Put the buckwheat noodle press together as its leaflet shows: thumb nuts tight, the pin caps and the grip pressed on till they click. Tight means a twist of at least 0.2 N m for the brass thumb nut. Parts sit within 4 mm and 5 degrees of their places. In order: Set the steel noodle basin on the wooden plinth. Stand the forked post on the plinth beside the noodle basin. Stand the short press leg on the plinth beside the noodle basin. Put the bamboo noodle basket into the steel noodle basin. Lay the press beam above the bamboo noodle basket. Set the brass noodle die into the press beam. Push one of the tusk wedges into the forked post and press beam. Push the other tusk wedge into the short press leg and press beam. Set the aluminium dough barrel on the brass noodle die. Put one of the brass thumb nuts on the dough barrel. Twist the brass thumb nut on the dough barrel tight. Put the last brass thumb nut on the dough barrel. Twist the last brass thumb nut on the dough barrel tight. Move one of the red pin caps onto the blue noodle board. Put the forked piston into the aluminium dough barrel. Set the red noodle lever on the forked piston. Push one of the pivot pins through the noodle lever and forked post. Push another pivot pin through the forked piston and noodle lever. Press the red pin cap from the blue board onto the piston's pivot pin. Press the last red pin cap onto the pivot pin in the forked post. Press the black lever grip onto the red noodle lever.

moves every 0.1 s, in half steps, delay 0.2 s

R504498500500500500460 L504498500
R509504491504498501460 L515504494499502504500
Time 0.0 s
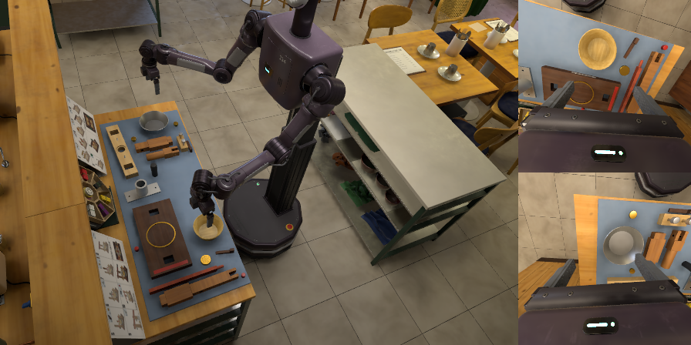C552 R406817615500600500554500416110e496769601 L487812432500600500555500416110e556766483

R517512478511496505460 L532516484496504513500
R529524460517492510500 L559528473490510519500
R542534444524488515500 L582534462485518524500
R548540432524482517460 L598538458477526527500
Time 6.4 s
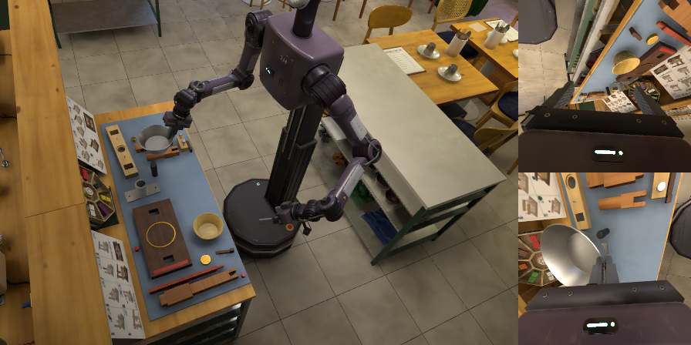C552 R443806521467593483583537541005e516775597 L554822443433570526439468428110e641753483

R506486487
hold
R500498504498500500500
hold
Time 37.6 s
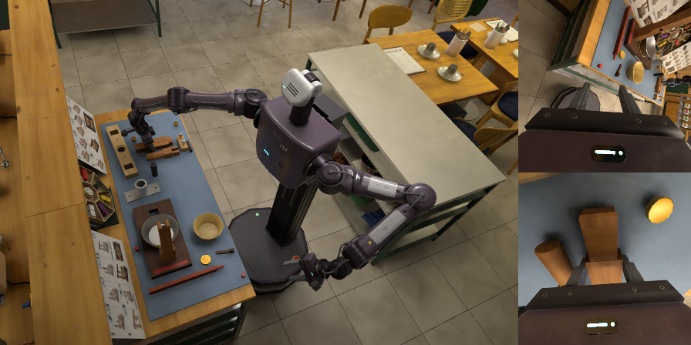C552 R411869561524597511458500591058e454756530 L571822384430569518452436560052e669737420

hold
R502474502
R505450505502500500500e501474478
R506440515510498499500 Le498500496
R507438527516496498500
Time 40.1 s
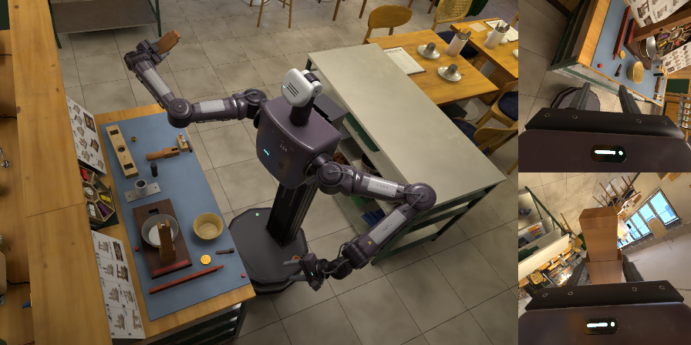C552 R423753624540515591429443541058e457755511 L571822384430569518452436560052e669737419

R508368535536502481500
R508368529536504481500
R506366519534504482500
R505364509534504482500
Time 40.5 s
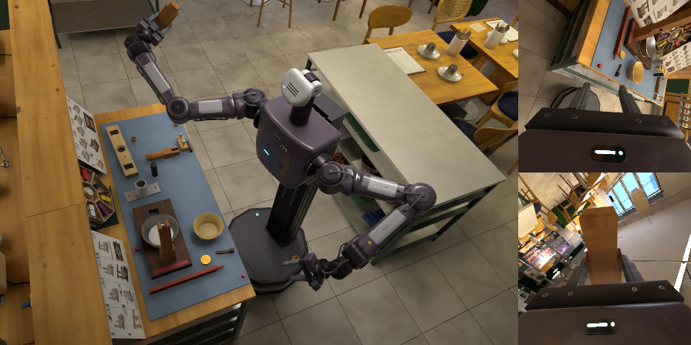C552 R424725632542485590421445527058e455760522 L571822384430569518452436560052e669737419

R501364494534506482500
R498366480534508482500
R496370464536508481500
R494376448536508481500
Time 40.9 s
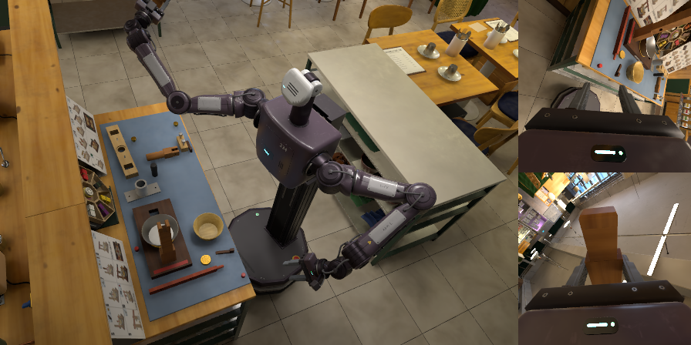C552 R424695633542457580415450518058e454759534 L571822384430569518452436560052e669737419

R489384431534508484500
R488394417535508486500
R486408403535510486500
R485422393535510486500
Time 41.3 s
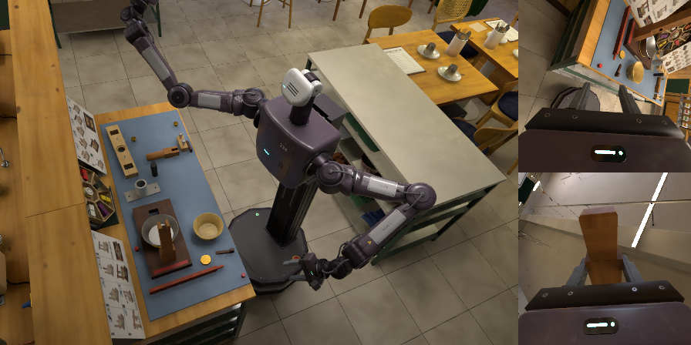C552 R421668620539433563410458511058e454757541 L571822384430570518452436560052e669737419

R484438385535510486500
R486454387533510488500
R493474428521506493500
R501490478
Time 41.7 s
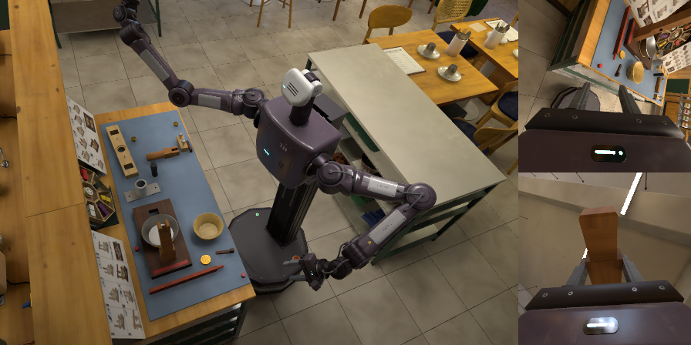C552 R417653596535415540406466508058e455760544 L571822384430570518452436560052e669737419

hold
hold
hold
hold
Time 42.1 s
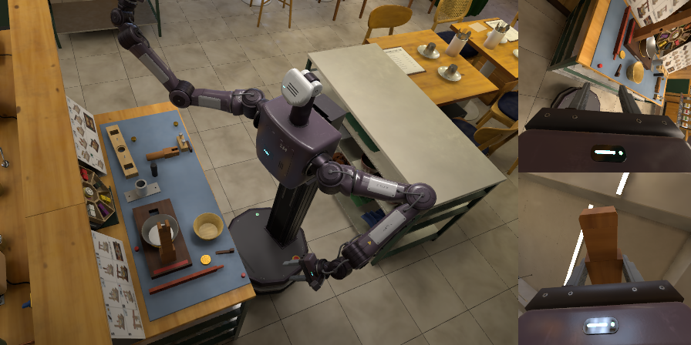C552 R416651590534412534406467508058e455761545 L571822384430570518452436560052e669737419

R506496499
hold
hold
R506498501
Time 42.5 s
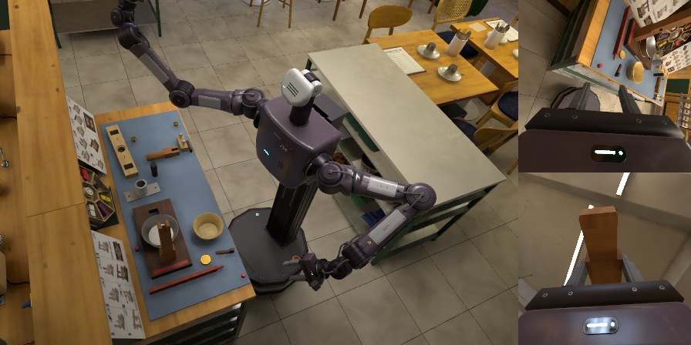C552 R416651590534412534406467508058e455761544 L571822384431570518452436560052e669737419

hold
hold
R495492444515506494500
R486490385529510490500
R483500365535510490500
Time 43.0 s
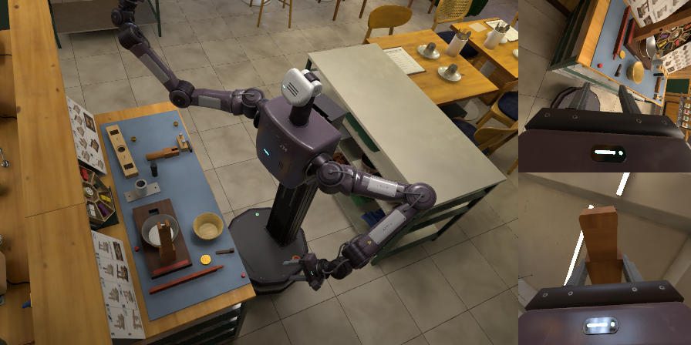C552 R416651588533412533406467508058e456762545 L571822384430570518452436560052e669737419

R490512366535510492500
R492526372535512492500
R495540376535512494500
R497554381535510494500
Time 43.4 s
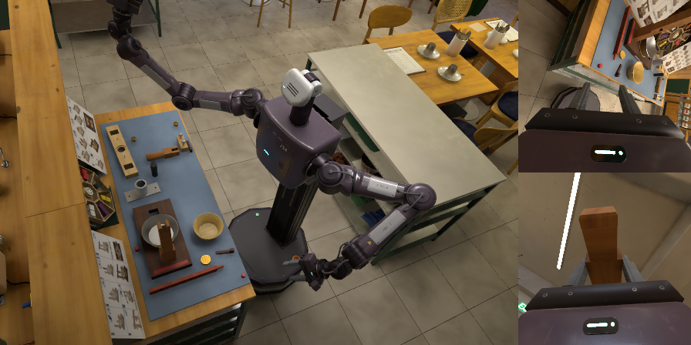C552 R412653559528404506404473508058e458770550 L571822384431570518452436560052e669737419

R500562385536508496500
R501572391536508496500
R504582399536508496500
R507590406536508498500
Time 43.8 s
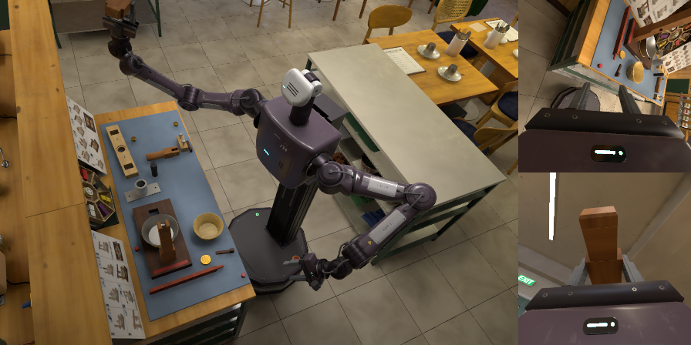C552 R411666532522405477403476508058e464778559 L571822384430570518452436560052e669737419

R509596412536506500500
R512600418536506500500
R513604424536506500500
R513608430536504500500
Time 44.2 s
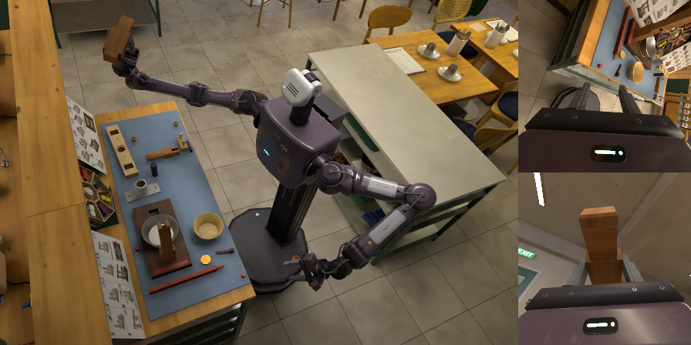C552 R411687511518415451403476507058e471780571 L571822384430569518452436560052e669737419

R516610434534502500500e523488536
R516614436534500500500e520486532
R517616439534500500500
R517616445534500500500
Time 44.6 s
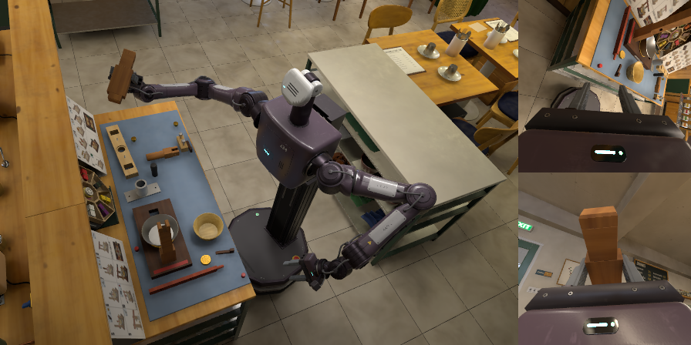C552 R414712495515431429403476503058e476777580 L571822384430569518452436560052e669737419

R518618447534498500500
R518620451534498500500
R520620453534498500500
R521622455534496500500
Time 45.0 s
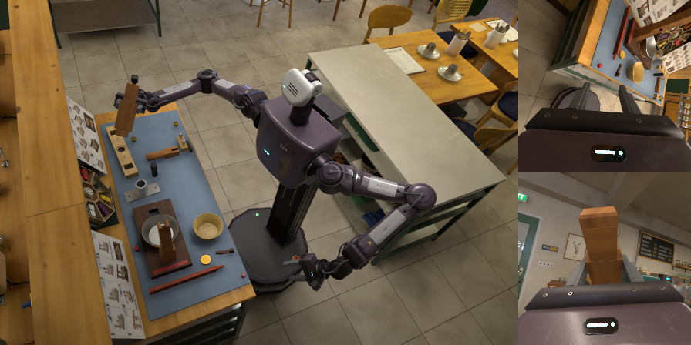C552 R417739483516452414403476496058e478770585 L571822384430569518452436560052e669737419

R521622459532494500500
R522624463532492500500
R522624465532492500500
R522622467532492498500
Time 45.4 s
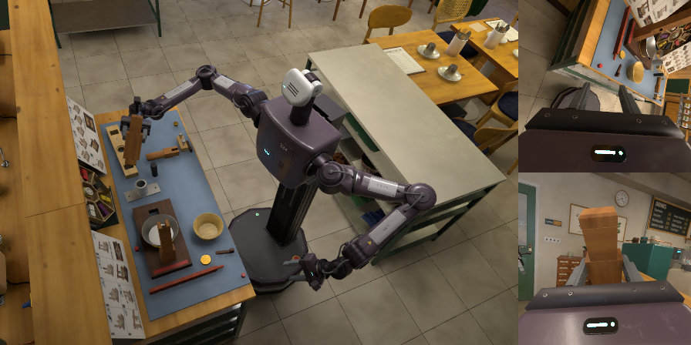C552 R421767473519475405403479486058e477768584 L571822384430569518452436560052e669737419

R522624469532490498500
R523626471532490498500
R523624473530490498500
R521622475528488497500
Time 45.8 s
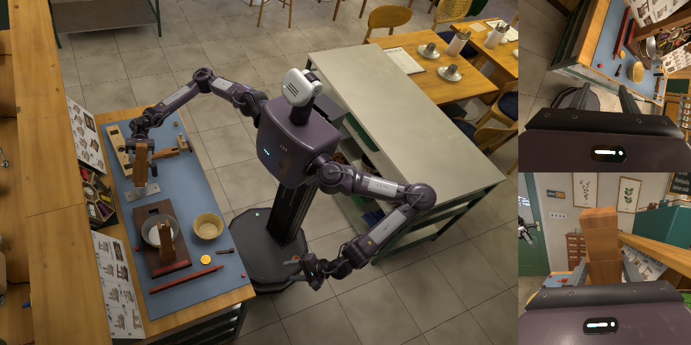C552 R426796465526498403404485475058e473772578 L571822384430570518452436560052e669737419

R522616479528488497500
R518594486524490497500
R513570490518492496500
R511560495514494496500
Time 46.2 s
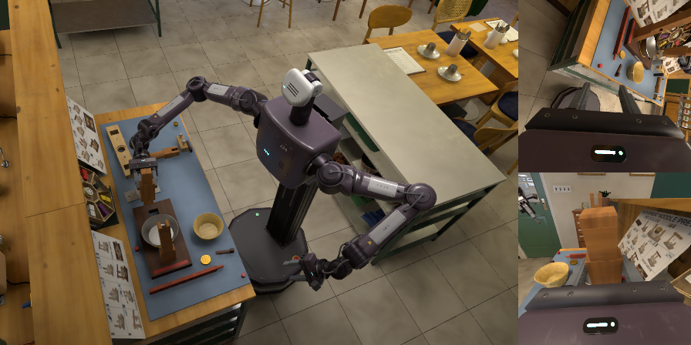C552 R430823460534518408407494464058e467776568 L571822384431570518452436560052e669737419

R509556495512494499500
R506534497
hold
hold
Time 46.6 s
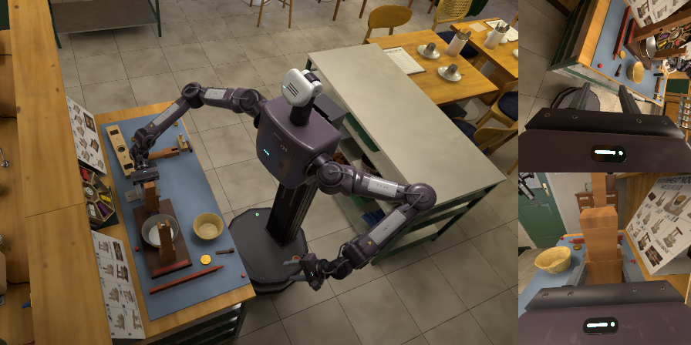C552 R432836458540526412409499459058e464778561 L571822384430569518452436560052e669737419

R502496502500500500500
hold
R502500502
R502506502
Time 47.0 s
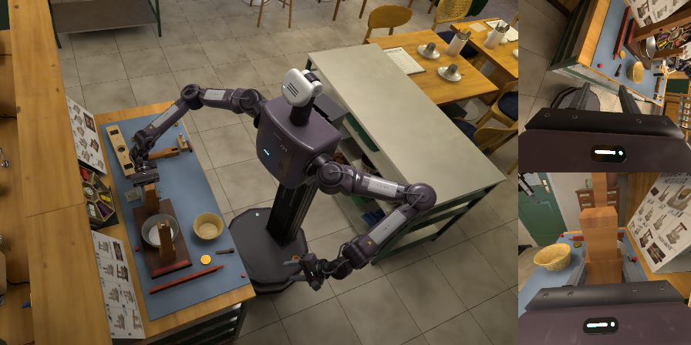C552 R432836458540526412409500459058e464778561 L571822384430569518452436560052e669737419

R502514502
R502516502
R502518502
R502524502502500500500
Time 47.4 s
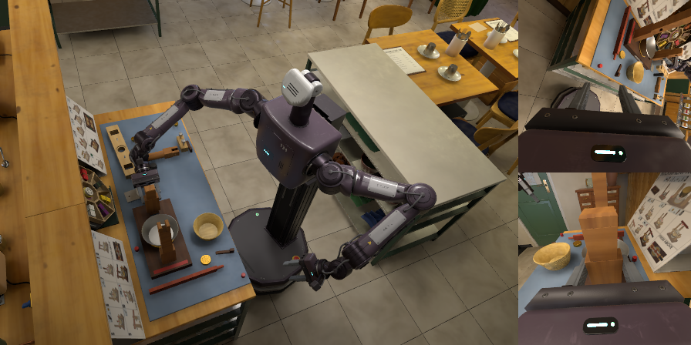C552 R432839458540526412409500459058e464779560 L571822384430569518452436560052e669737419

R502528502
R500518502
R502506502
hold
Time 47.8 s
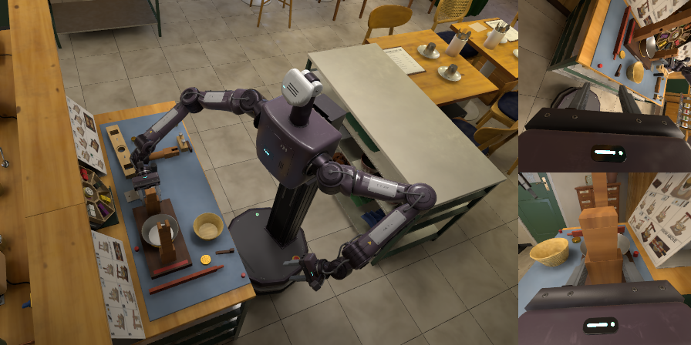C552 R432844458540526412409500459058e464781557 L571822384430569518452436560052e669737419

hold
R502502502500500500512
hold
hold
hold
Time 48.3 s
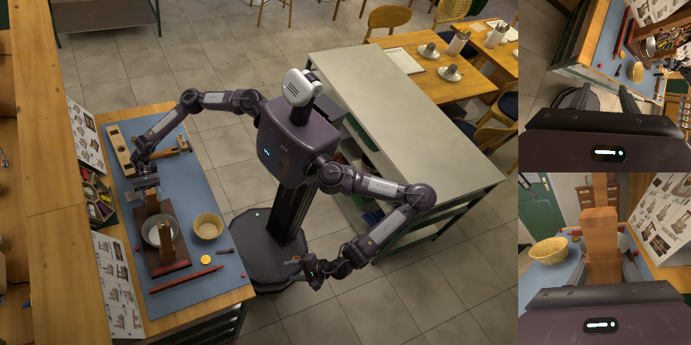C552 R432844458540526412409500459058e464781557 L571822384430569518452436560052e669737419

hold
hold
R500496504
R493488521
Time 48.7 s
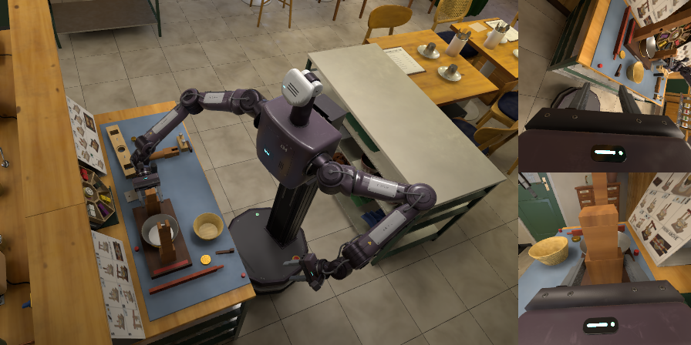C552 R432845458540526412409500459070e464781557 L571822384430569518452436560052e669737419

R483478540
R478472553502498498500
R483470557505498493460
R505466560516496484460
